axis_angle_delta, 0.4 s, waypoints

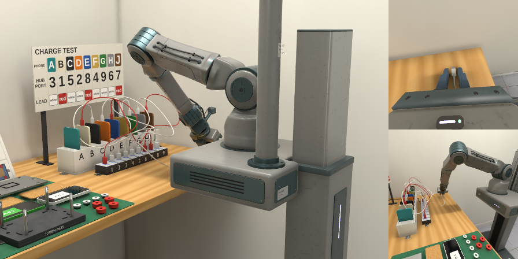R 445 -389 29, -2 -70 -72, -100 3 0, 21. Base. Camera -657 1198 503, 59 -78 -20, -80 -61 0

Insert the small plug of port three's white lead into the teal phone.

position: -0.1 -0.3 -1.3; rotation: -1.00 0.04 0.00 3.9
base: 0.0 0.0 0.0
